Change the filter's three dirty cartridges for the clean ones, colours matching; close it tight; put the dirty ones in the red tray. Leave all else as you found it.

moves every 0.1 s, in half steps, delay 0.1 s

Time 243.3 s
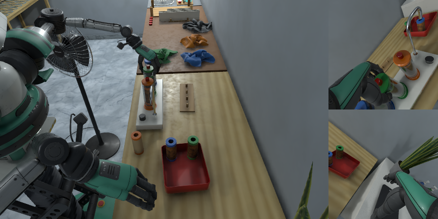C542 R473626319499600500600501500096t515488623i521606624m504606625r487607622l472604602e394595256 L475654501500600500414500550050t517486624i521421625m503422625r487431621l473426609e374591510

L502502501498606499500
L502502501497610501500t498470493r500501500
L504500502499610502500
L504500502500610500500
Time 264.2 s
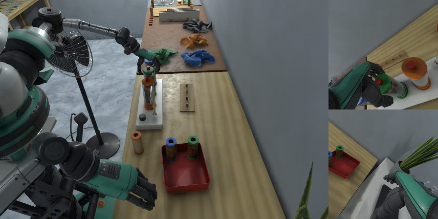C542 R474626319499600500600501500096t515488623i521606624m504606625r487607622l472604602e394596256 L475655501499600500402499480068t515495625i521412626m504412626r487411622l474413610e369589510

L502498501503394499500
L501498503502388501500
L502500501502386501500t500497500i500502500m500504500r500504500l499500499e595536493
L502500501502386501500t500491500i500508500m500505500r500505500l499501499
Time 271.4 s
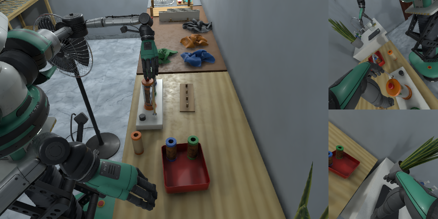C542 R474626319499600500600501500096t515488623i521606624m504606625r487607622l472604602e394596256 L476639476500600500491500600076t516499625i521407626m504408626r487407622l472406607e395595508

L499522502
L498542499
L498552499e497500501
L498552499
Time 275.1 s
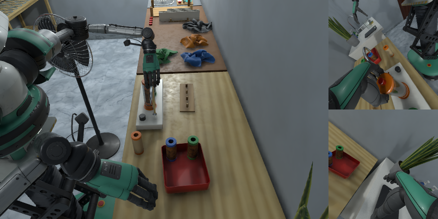C542 R474626319499600500600501500096t515488623i521606624m504606625r487607622l472604602e394595256 L476654476500600500489500599046t507485623i522421625m504425625r487428622l472425609e395597508

L491500496502402501500t518477496i498513498m500504499
L490500493500398500500t514483498i498510499m500502500
L491502491500404500500t509488499i500507499m501500500e437484505
L491500487500412500500t506491499i500506499m501499500e454492502
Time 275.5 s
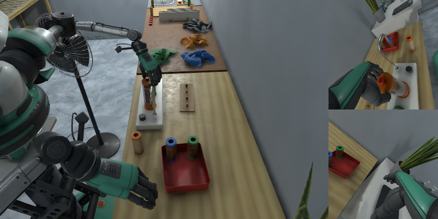C542 R474626319499600500600501500096t515488623i521606624m504606625r487607622l472604602e394595256 L476654478500600500430499571048t513486624i520420625m503425625r487428622l472425609e380593510

L494502486500416500500i501507499e472498502
L495502487500416500500t508486498i501510499m501503499
L497500488500416500500t509475496i501514498m500506499
L499500488503410499500t510462490i500521496m500509498
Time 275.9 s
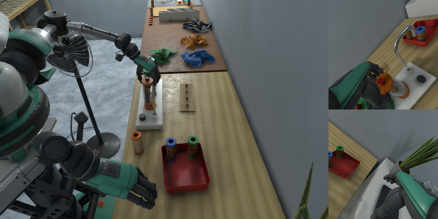C542 R474626319499600500600501500096t515488623i521606624m504606625r487607622l472604602e394596256 L475654478499600500401499516050t512487624i520420625m503423625r487428622l472425609e374592510

L502500487503400499500t510459488i500524495m501510497
L503498488501394498500t510461489m501510498
L505498489501392498500t510463490i501523496e595524488
L507498490503392499500t510467492i501519497m501509498e605524480
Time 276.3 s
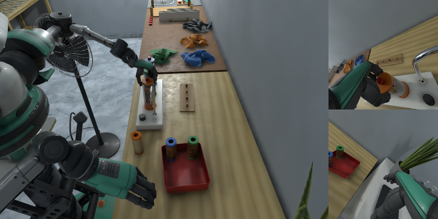C542 R473626319500600500600500500096t515488623i521606624m504606625r487607622l472604602e394596256 L474654478499600500414499448048t512485624i519420625m503424625r487428622l472425609e382594510

L509498491503392499500t510473495i501516498m500507499e610522471
L511500492503392499500t510479497i500513499m500505499
L512498495503392499500t510484498i500511499m500504499
L512500494502400501500t510488499i500509499m501503499e581494461
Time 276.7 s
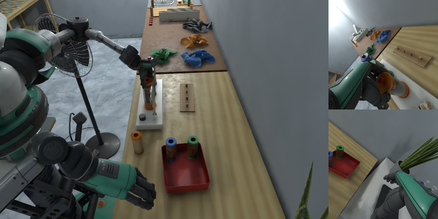C542 R473626319500600500600500500096t515488623i521606624m504606625r487607622l472604602e394596256 L474654477500600499476499403049t512485624i520419625m503423625r487428622l472425609e402599505

L510502498502414501500i501512499m501504499e568462464
L511498501503424499500t508486499i501513499m501506499e555450469
L510498503503448499500t503494500i500505500m500502500e535466479
L510500503502476501500t499500500i500499500m499500500
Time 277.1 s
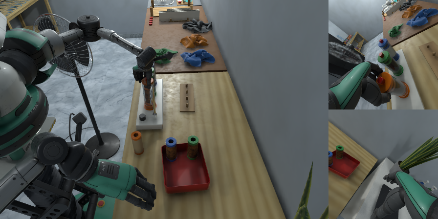C542 R473626319500600500600500500096t515488623i521606624m504606625r487607622l472604602e394596256 L474654476500600499540499408050t513485624i520419625m503422625r487428622l472425609e416594498

Lt500501500i500499500m500499500r500499500l500499500
Lt501502500i500499500m500499500r500497500l500497500
Lt501502500i500498500m501498500r500496500l500496500
Lt501505500i500496500m501496500r500494500l500494500
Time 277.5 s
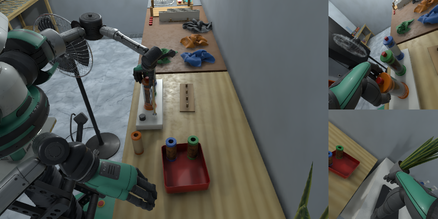C542 R474626319499600500600501500096t515488623i521606624m504606625r487607622l472604602e394596256 L475655476500600500549500413054t512487624i519416626m502419626r487427622l472424609e418593497

Lt502509500i501492500m501491499r500486500l500488500
Lt502507500i501495500m502492499l500489499
Li501498500m501496500
L499498502500504500500t501501500i501502500m501500500l501498499
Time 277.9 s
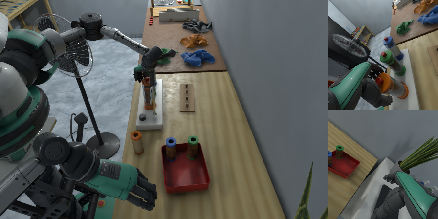C542 R474626319499600500600501500096t515488623i521606624m504606625r487607622l472604602e394596256 L475654476500600500549500413069t514494624i520409626m503411625r487414622l472411609e418593497

L499498502500514500500l500497499
L497500501500536500500
L497500501498572499500
L497500501498598499500
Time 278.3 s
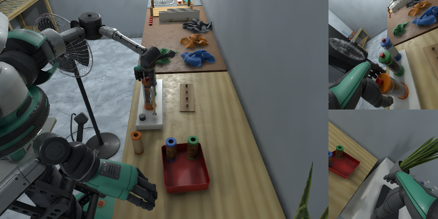C542 R474626319499600500600501500096t515488623i521606624m504606625r487607622l472604602e394596256 L475654476500600500532500405069t515495624i521411626m504411625r487412622l473411609e413592500

L498500499500608500500e423494540
L498500499500610500500
L500500500497610501500
L500500500497610501500
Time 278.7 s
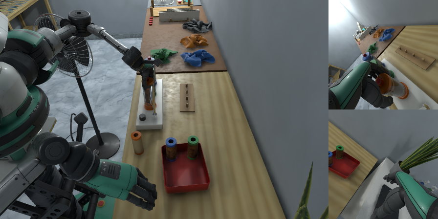C542 R474626319499600500600501500096t515488623i521606624m504606625r487607622l472604602e394596256 L475655476499600500455500411069t515495624i521411626m504411625r487412622l473411609e395593508

L498500499498610499500
L498500499498608499500
L499500502498602499500
L499500502498594499500
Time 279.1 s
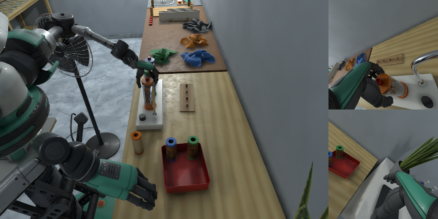C542 R474626319499600500600501500096t515488623i521606624m504606625r487607622l472604602e394596256 L475655476499600500408499461069t515495624i521411626m504411625r487412622l473411609e380595510

L501500503498590499500
L501500503496588500500
L502498501496588500500
L502498501496588498500
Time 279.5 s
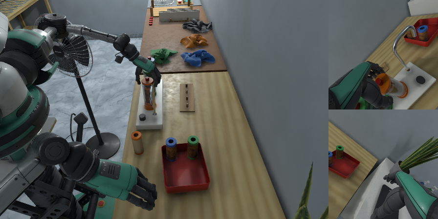C542 R474626319499600500600501500096t515488623i521606624m504606625r487607622l472604602e394596256 L475655476499600501404499527069t515495624i521411626m504411625r487412622l473411609e373595510

L502498501498590499500
L502498501497598501500
L502500501497606501500t500498500i500501500m500502500r500502500l499500500e584490492
L502500501498610499500t500495500i500507500m500505500r500504500l500503500
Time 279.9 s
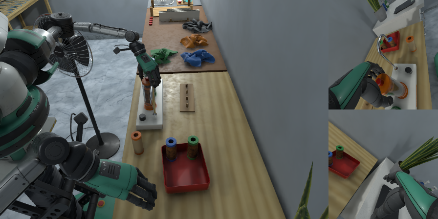C542 R473626319499600500600501500096t515488623i521606624m504606625r487607622l472604602e394596256 L475654477499600500441499581069t515495624i521411626m504411625r487412622l473411609e382595510

L502498501500612500500i500509500m500505500r500505500l500503500e601484476
L498500499499612502500t500495500i500504500m500505500r500505500l500501499
L502496501500606500500t500496500i500504500m500505500r500505500l499498499
L500500500501570503500t500496500m500504500l499497498
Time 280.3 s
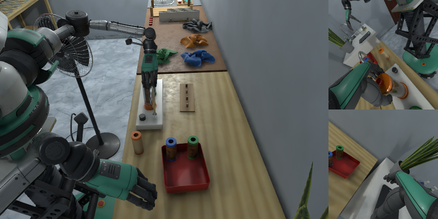C542 R474626319499600500600501500096t515488623i521606624m504606625r487607622l472604602e394596256 L475654476500600500518500598058t515490624i521418626m504416625r487416622l474417611e402592505

L500500500501528503500t500493500i500505500m500501500r500505500l499500498
L497500501502506501500t502472495i500514498m500505499l499504498
Lt504455486i500524495m500510497
Lt507441473i499534490m500516496
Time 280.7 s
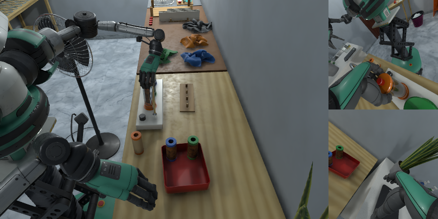C542 R474626319499600500600501500096t515488623i521606624m504606625r487607622l472604602e394596256 L475654476500600499547501588052t515487624i521420626m504420625r487422622l473419610e410592502

L498498499500494500500t507444474i499533490
L496500498502458501500t507446476i499535490m501518496r500504500l500503500e465494517
L497500496503416499500t506452481i500531492m501516496r500505500l500504500
L497500496503392499500t504459486i500527494m501513497
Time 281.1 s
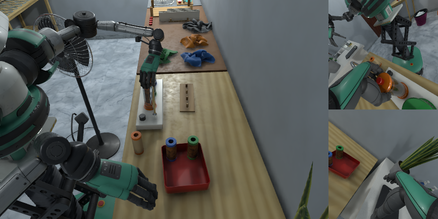C542 R474626319499600500600501500096t515488623i521606624m504606625r487607622l472604602e394595256 L475654477500600500529500596049t515484624i521420626m504421625r487425622l473423609e403592505

L496502498500384500500t503466491i499522496m500511498
L497502496500384500500t503474494i499518497m500508498
L497502496501386498500t503483497i499513498m500506499
L499502497501394498500t503489499i500509499m500504500
